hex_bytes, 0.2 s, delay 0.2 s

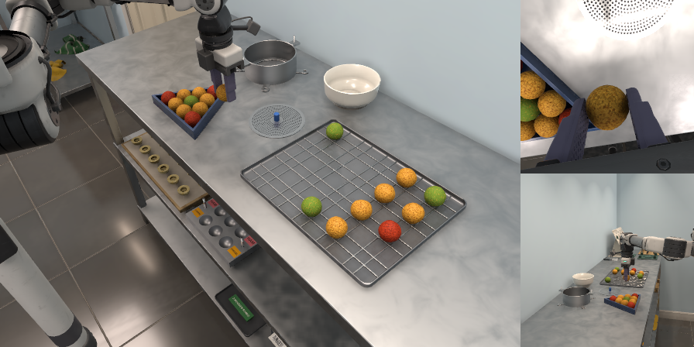R -113 543 840, 1 100 1, 64 0 -77, 38. Base. Camera 1495, -4 69 72, 100 6 0

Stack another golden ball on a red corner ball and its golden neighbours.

7695BF7EA800800800AFC800800800
